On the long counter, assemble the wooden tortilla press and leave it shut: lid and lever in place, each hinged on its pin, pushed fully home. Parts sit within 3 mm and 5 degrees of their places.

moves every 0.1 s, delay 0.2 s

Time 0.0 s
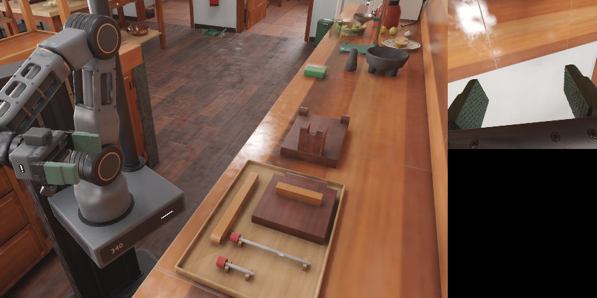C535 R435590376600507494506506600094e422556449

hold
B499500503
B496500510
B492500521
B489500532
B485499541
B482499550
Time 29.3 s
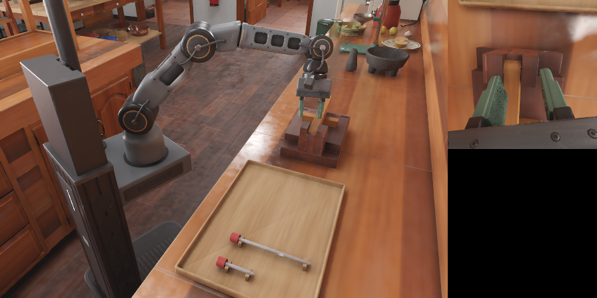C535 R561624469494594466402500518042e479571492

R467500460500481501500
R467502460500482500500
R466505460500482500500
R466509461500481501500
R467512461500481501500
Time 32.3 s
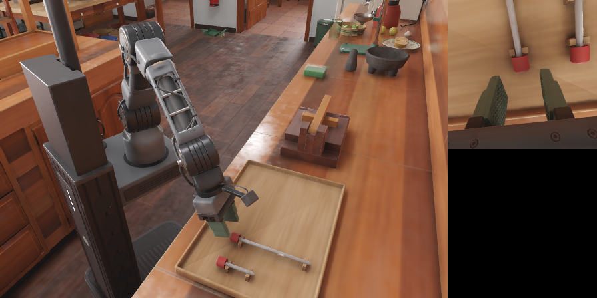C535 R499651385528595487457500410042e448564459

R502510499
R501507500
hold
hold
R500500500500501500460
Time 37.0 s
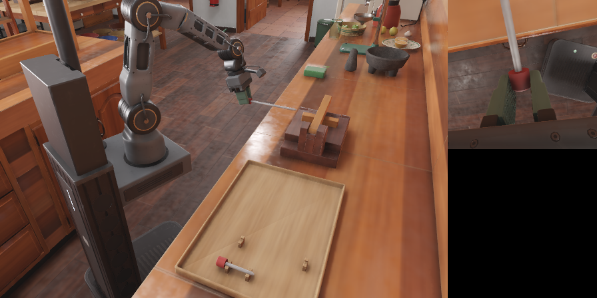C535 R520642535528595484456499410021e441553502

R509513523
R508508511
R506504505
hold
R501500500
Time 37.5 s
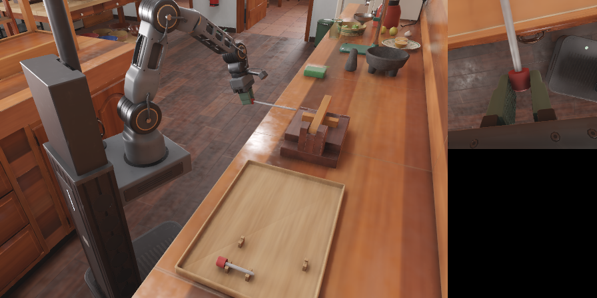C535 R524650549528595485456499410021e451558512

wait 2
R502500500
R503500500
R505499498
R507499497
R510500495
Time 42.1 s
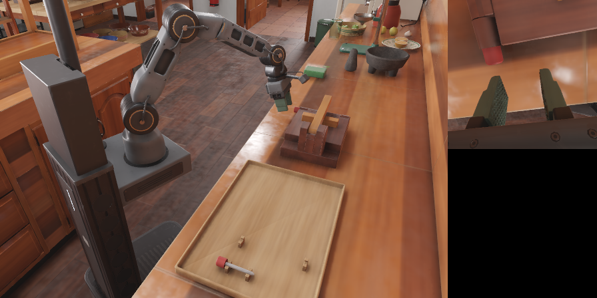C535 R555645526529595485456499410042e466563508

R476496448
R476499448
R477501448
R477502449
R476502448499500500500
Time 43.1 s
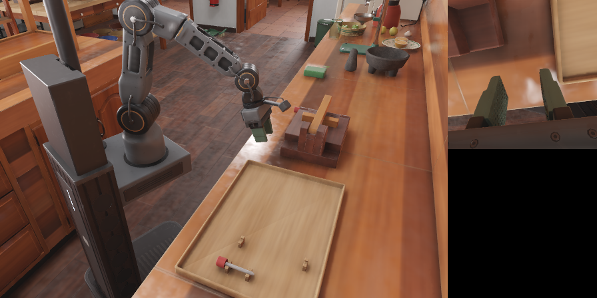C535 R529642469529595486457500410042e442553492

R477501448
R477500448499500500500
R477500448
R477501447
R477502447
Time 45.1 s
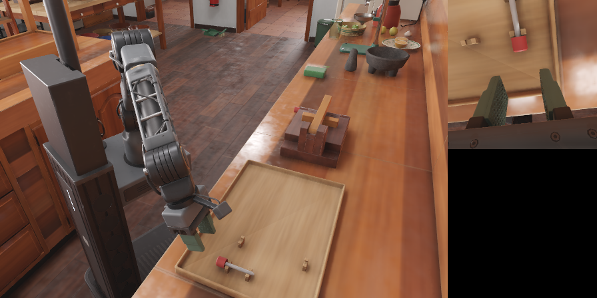C535 R485644371530595487457501410042e444566453

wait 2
R503503498
R507507496
R512513494
R515517492
R513519493500500501500
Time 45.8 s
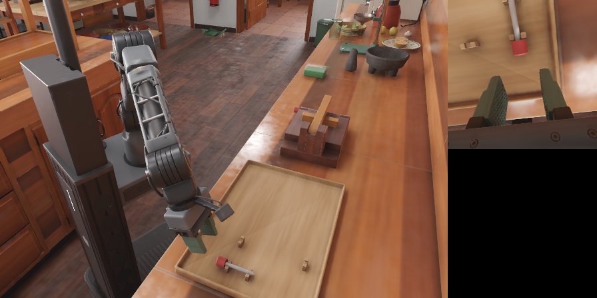C535 R486644371530595487457501410042e445567452

R509519495
R505517498500500500500
R502515499
R501511499
R501506500
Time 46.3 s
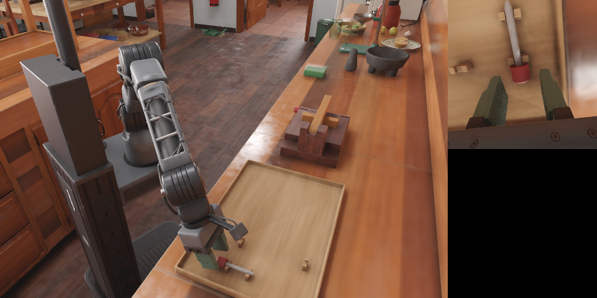C535 R492655367529595487457501410042e449572446

R501502500
R500501500
R500500500500500500460
R500500500500500500460
R500500500500500500460
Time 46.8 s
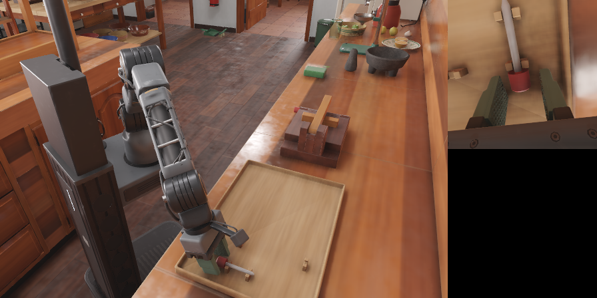C535 R493658367529595487457501410042e449573445

hold
R500500500500500500461
hold
hold
hold
hold
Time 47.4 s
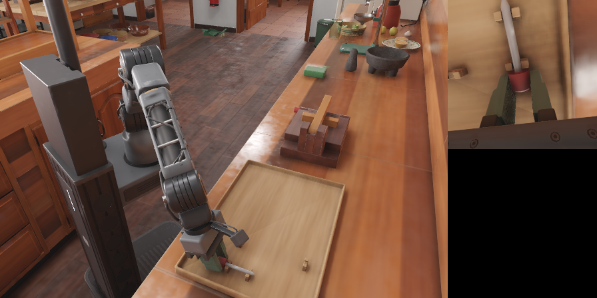C535 R493658367529595487457501410021e449573445

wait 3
R500495500
R500489501
R502482506
R505480514
R510483527
R514488539
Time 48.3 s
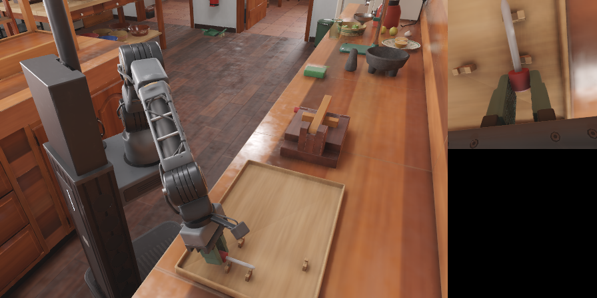C535 R493653369529595487457501410021e449572447

R517492548
R519494551
R519494552
R519494552
R518494552
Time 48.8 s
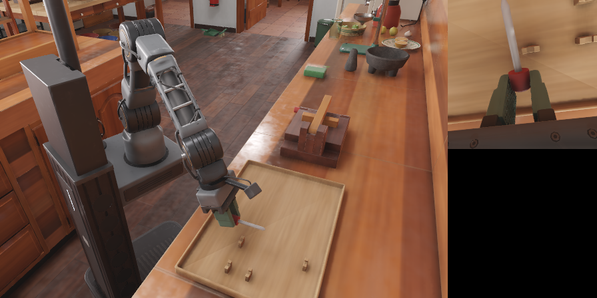C535 R501647389529595486457500410021e448562462

R519495551
R519495552
R519494552
R519494552
R519494551
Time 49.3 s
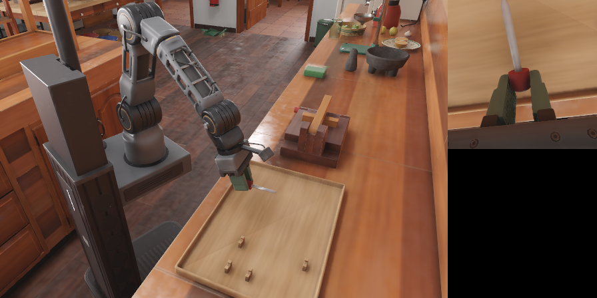C535 R512644419528595486457500410021e445556478

R519495551
R519494551
R519494551
R519494552
R520494552501501500500
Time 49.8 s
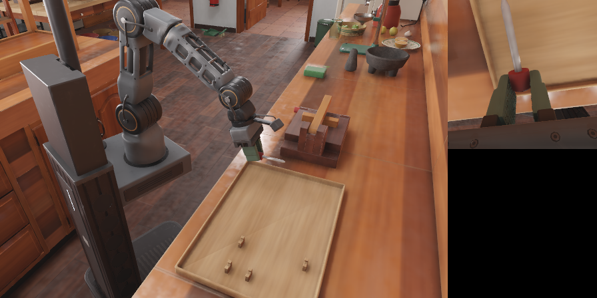C535 R521641447528595486457500410021e441553488

R520494551
R520495548
R519495543
R517497532
R515498520
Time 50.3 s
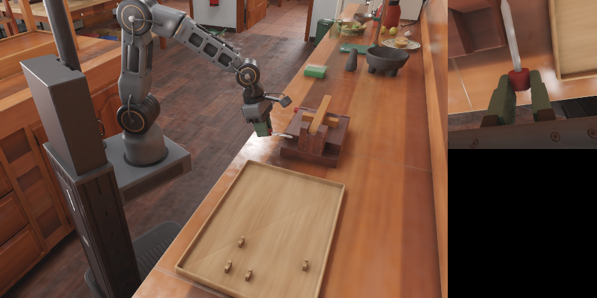C535 R531638474528595486456499410021e441553493

R511499510
R507500504
hold
hold
R500500500
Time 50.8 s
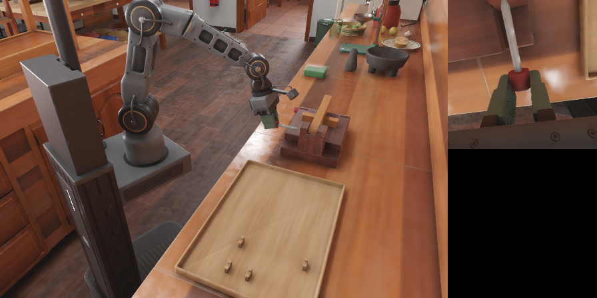C535 R537637482528595486456500410021e445554494

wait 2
R501500500
R502499499
R504499498
R507500497499499500500
R509500496
R511500495
R512500494
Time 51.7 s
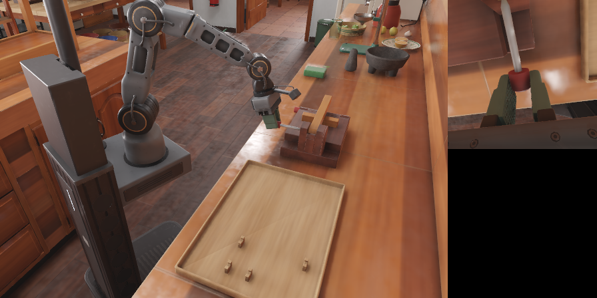C535 R539637481528595486456499410021e447554494

R512500494
R512500494
R512500495
R512500495
R512499494
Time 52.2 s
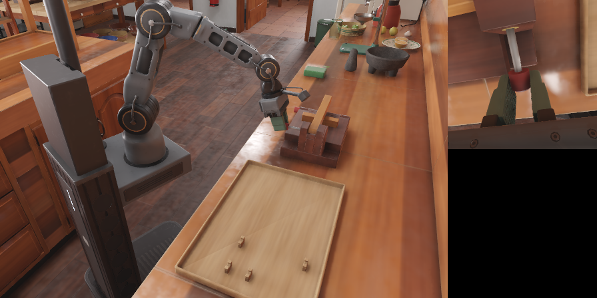C535 R545637478528595485457499410021e453556493

R512500494
R512500495
R510500496
R508500496500500499500
R506500497
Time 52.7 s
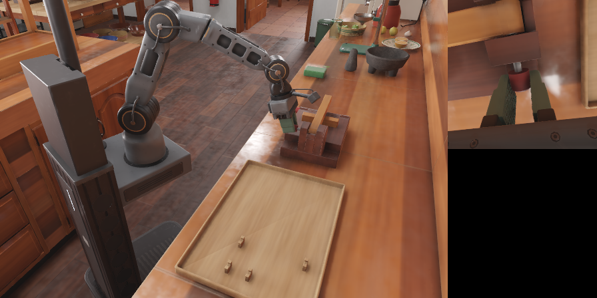C535 R551638475528595485456499410021e458558492

hold
R501499500
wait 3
R501500500500500500517
hold
R500500500
hold
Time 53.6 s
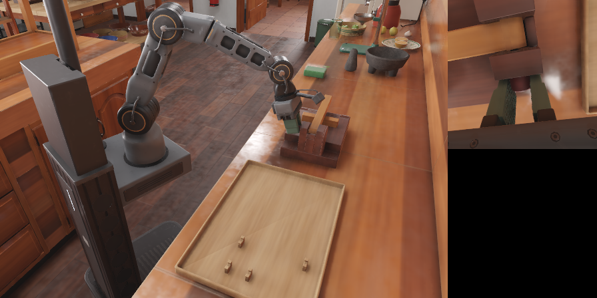C535 R554638474528595486456499410021e461559491

hold
hold
hold
hold
R496497502
R490494505500500500532
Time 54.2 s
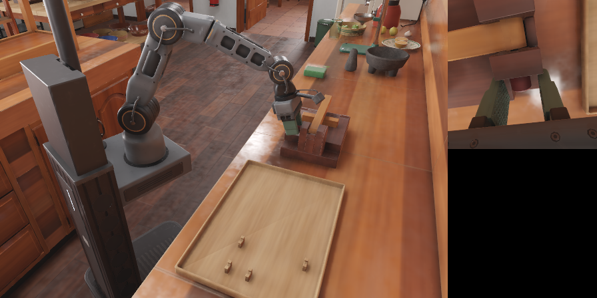C535 R554638474528595486456499410038e460559491

R482489512
R476486520
R471484528
R469484533
R469484535
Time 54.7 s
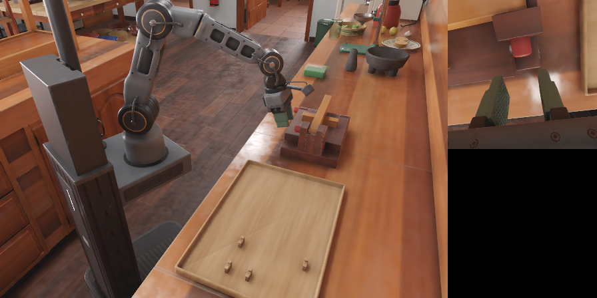C535 R545632480529595485456499410042e453556493

R472486535
R479489527
R486493517
R493497508
hold
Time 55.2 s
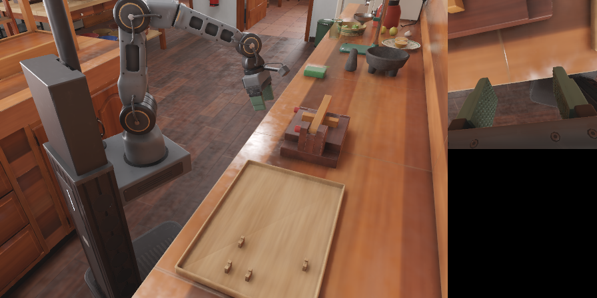C535 R531625497529595485456499410070e436553496

hold
hold
hold
hold
hold
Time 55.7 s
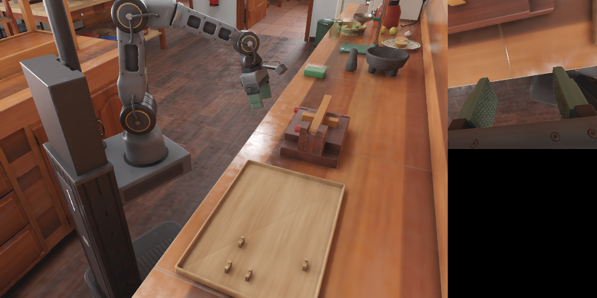C535 R530625498528595485456499410070e435552495

hold
hold
hold
hold
hold
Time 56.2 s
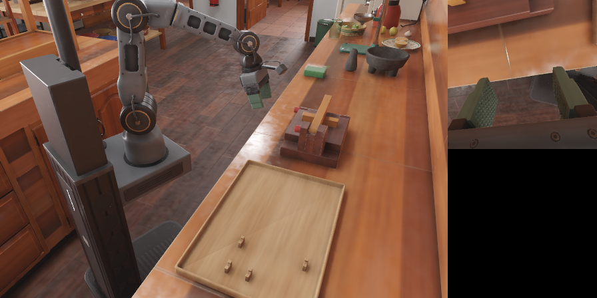C535 R530625498528595485456499410070e435552495

done
